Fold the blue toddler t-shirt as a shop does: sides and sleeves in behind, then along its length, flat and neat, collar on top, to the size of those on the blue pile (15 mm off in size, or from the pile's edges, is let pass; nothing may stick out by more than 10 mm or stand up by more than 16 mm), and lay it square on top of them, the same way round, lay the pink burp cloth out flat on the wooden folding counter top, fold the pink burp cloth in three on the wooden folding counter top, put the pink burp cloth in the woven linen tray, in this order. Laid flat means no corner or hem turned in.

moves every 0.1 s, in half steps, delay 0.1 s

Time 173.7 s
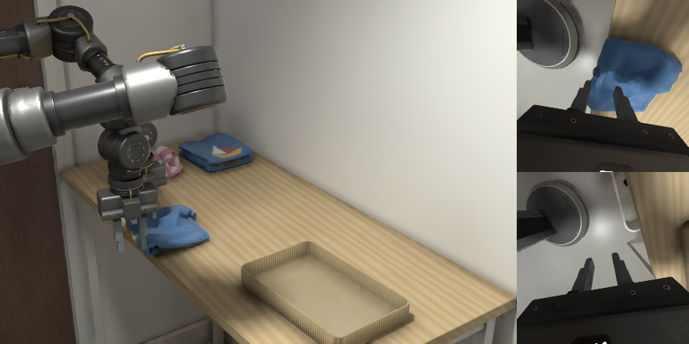C523 R437681569500600500593500538033e475582532 L432697633500600500581500558040e392595666

R512502521504494498495 L501492513500480497497
R518504530504492498500 L502490521500470497500
R520504534504492498500 L504490525500464497500
R524504539502492497500 L505488528500458497500
R527504541502492497495 L504486530501454496495
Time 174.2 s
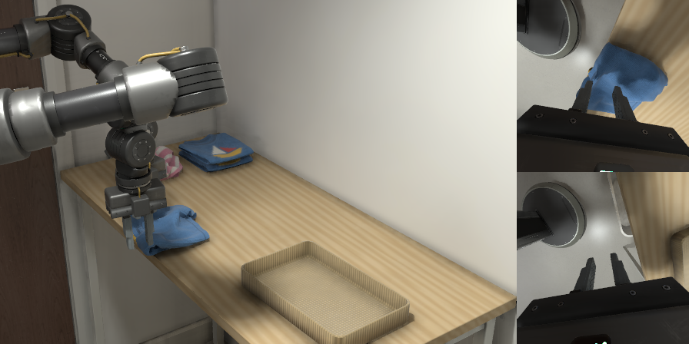C523 R441681576501600502590498543028e475583533 L432695637502600500566499575037e390595669

R529504545504492498500 L504484532501450496500
R530504548504492498500 L505484535498448496500
R531506549504492498500 L507484535498442496500
R532506552505490496496 L507486535498438496494
R531506554505490496500e493504527 L508486533497436493500
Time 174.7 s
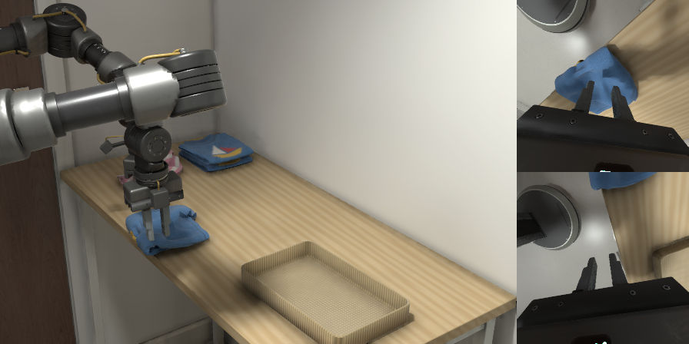C523 R449683588503600505587495549019e474585537 L434691645505600501524498597026e385595676

R529506552504492498500e492500529 L508488533497436493497
R527506551504492498500 L510488531496432495500
R526508550505492496495 L509490529493430495497
R524508546505492496500 L513494524495428494500e490506515
R522508545504492498500 L515496520495430494497
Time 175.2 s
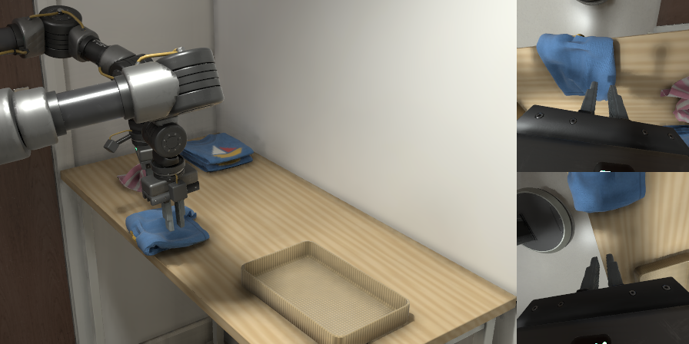C523 R456685601505599509582491556014e472586544 L436688654510600501465502594020e381597681

R519510543504496498500 L517500517493428493500
R516512543504498498496 L520504517492428494496
R515514545504500498500 L520508517492430494500
R514518546504500498500 L523510516490430493500
R513522544505500496500 L523516516490432493500
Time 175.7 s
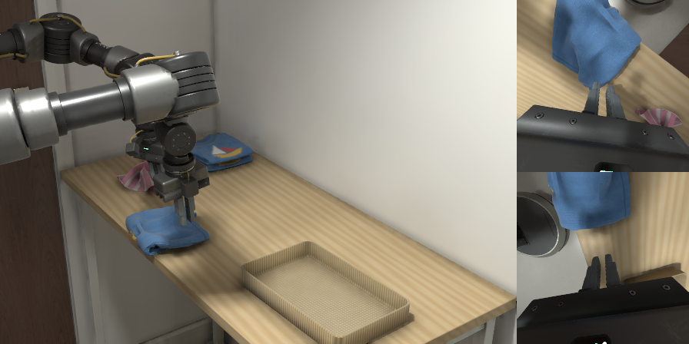C523 R460688612506599512581488558010e470589551 L441689658514599502417511554013e380601683

R512522545 L526518516490434493496
R512522545504500498500 L526520516490436493500
R512524545504500498497 L526520516490438493500
R510524544505500496500 L526522516490442493500
R509524543505500496497 L526524516492446494500
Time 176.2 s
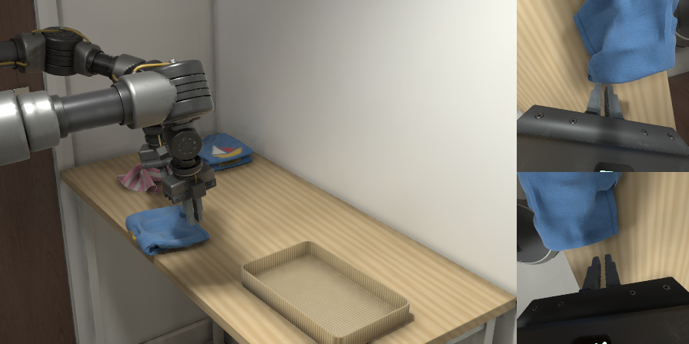C523 R464694624508599515580485558005e467595560 L447694662519598503402519498008e380609682

R507522542 L524524515492448494500
R508524537504500498495e481516531 L524522512492452494492
R507520535504500498500 L521518512492458494500
R505518531504500498500 L519516511492464494500
R505514528504500498500 L515514510493468495500
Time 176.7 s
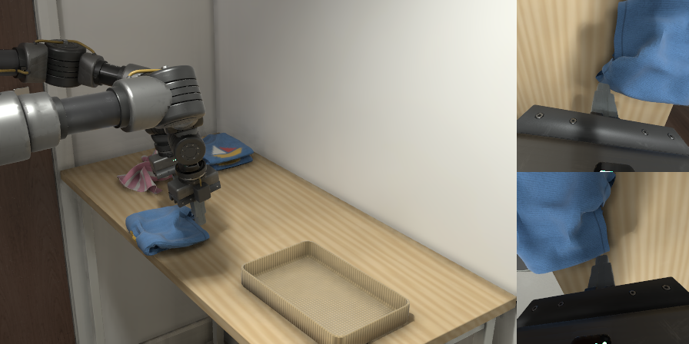C523 R466700634509598518580482557000e462600568 L453700666522598504412521457000e382616679

R504512522504500498500 L513512506495474497500
R504506512 L508506503497486498500
hold
R500498500501500498500
hold
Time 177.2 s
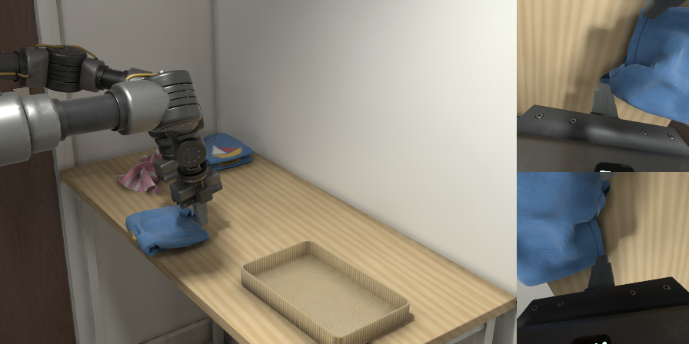C523 R466702638510597520580480557000e460603570 L456702667523597503420521443000e382619677

hold
R500506500 L500506500
R500512500 L500512500
R500518500 L500518500
R500520500 L501520498
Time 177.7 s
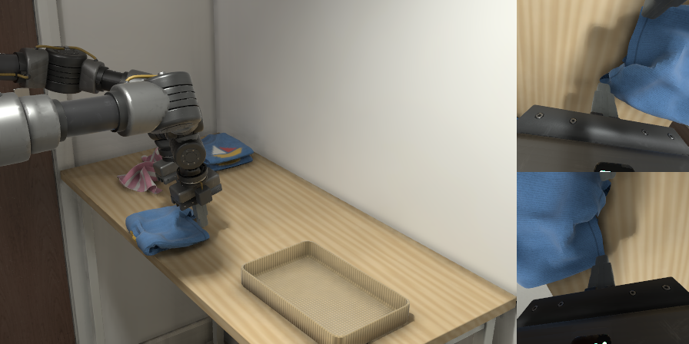C523 R466703638511597520580479557000e460604570 L456703667523597504420521443000e382619677

R500522500 L500522497
R500522500 L500522497
R501520498 L501518498
R500514500 L501514498
R500508500 L501508498
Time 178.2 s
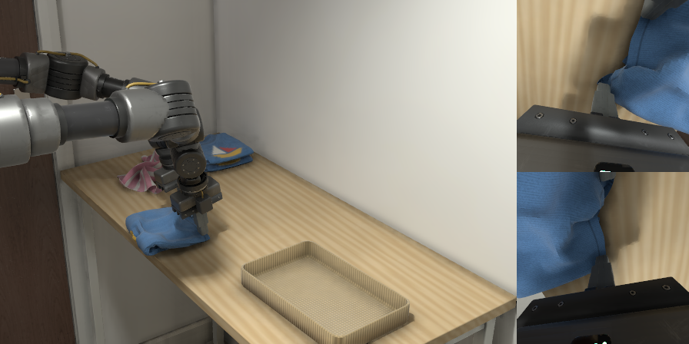C523 R466709638511597520580479557000e459608571 L456708667523597504420521443000e383622675

hold
hold
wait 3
L500502500
R500502500
L500502500
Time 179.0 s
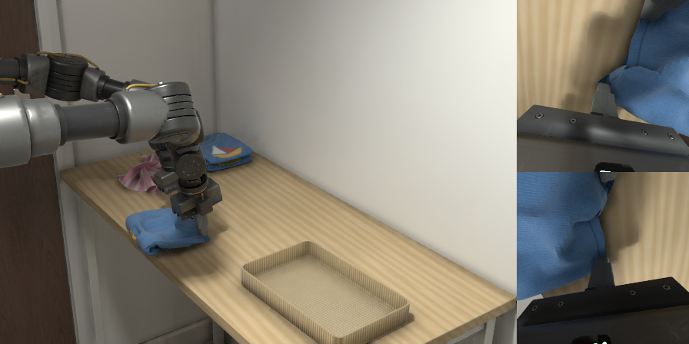C523 R466709638511597520580479557000e459609571 L456709667523597504420521443000e383623675

hold
R500502500 L500502500
hold
R500502500
R500502500 L497502500
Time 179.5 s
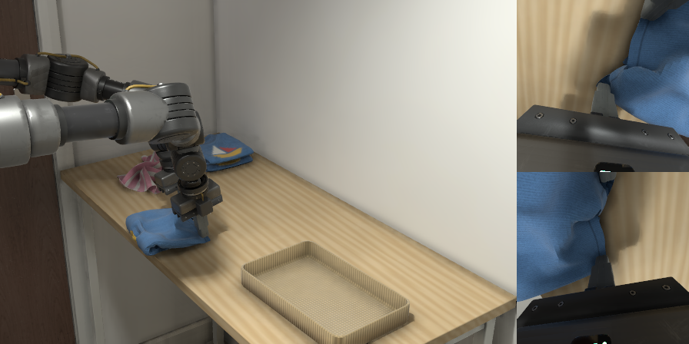C523 R466710638511597520580479557000e459610571 L456710667523597504420521443000e383623675

L495502504
R500502500 L491502506
L491502506
R499502502 L489502505
L488500506
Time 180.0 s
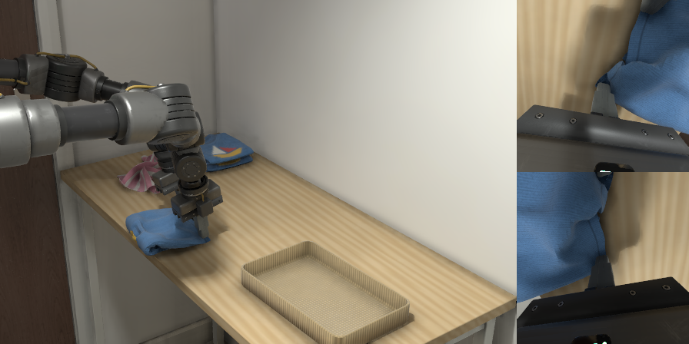C523 R467710638511597520580479557000e458610572 L454710668523597504420521443000e382624676

L487500508
L488502506
L488502506
R500502500 L489502509
L490502507
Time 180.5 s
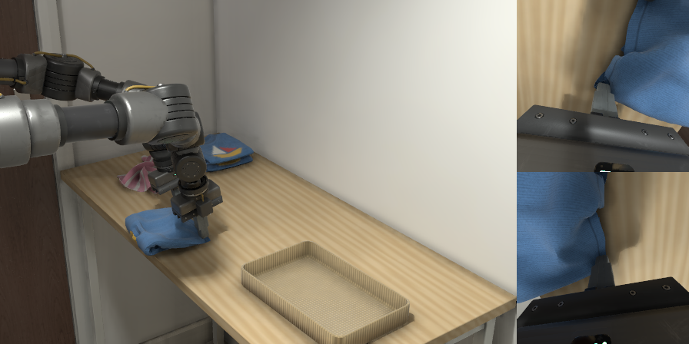C523 R466710638511597520580479557000e458610572 L451711670523597504420521443000e379624679

L491502506
L491502506
L491502506
L492502504
hold
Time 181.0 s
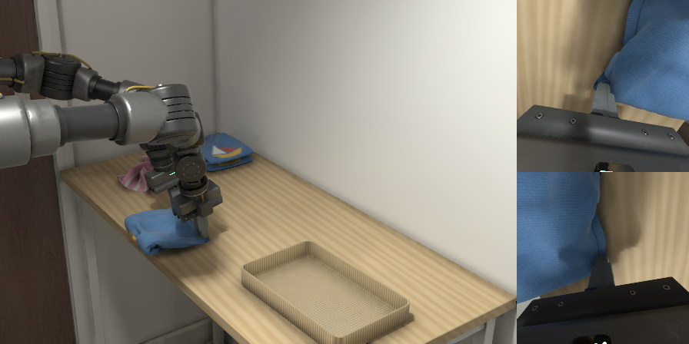C523 R466711638511597520580479557000e458610572 L449711671523597504420521443000e377625682

L497500500
hold
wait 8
R498490499 L498490499
R497480498501500498500 L498478499501498498500
R497470498502500497500 L497466498
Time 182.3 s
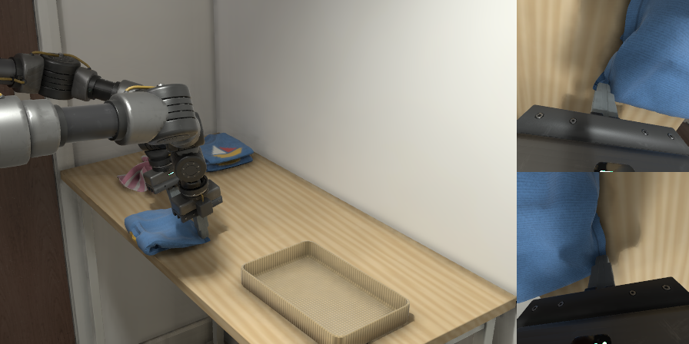C523 R466710638511597520580479557000e458610572 L448711671523597504420521443000e376625683

R496466495502500497500 L495462497
R493462495502500497500 L493462495503500500500
R492466494502500497510 L493464493502500497510
R490468493505498496506 L490466490503500492506
R489468492508498496510 L486468488503502490510
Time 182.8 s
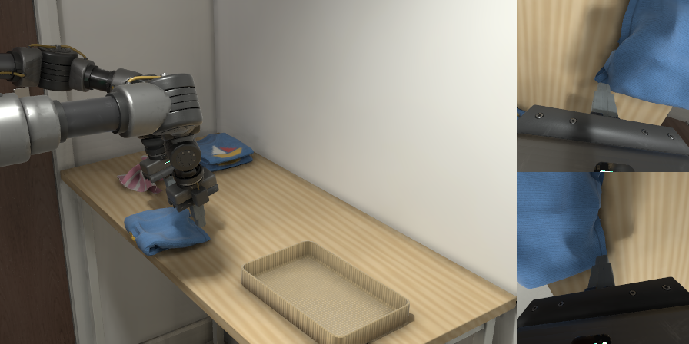C523 R465702637514596522579476557000e461604569 L447702670525597505421524443000e374620686

R483468490512498494500 L481470482503502490500
R479468488510498493517 L475468477503502490513
R474470484510498493500 L469470471504502488500
R473470483510498493511e511478481 L468470470504502488510
R471474482512498494500e511480481 L466474469502502487500
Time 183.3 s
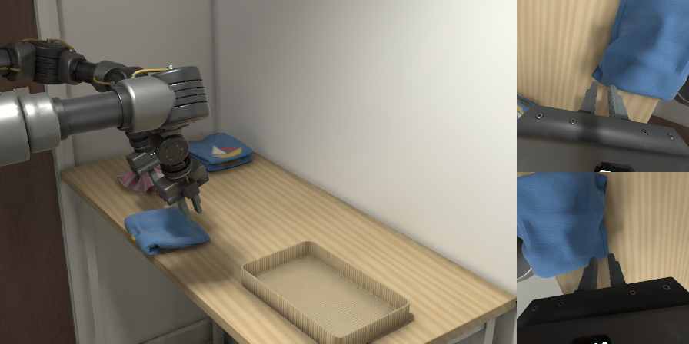C523 R461694634519593531576467555020e465598562 L442694665535593508423533445020e368619693

R469478481511498495509e509484484 L467478467501502488510
R469484481509498494500 L466486469503502490500e488486514
R471488482510498493508 L469490468504502488507e495474511
R472496480510498493500 L471494472504502488500
R471502479511498491508 L471500472506502487508
